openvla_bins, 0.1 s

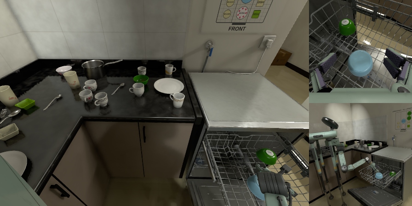R 553 355 625, 63 33 71, 48 55 -68, 120. Base. Head 32 39. Camera 1346, 0 -78 -63

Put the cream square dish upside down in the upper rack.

129 119 122 128 128 128 255 128 128 128 128 128
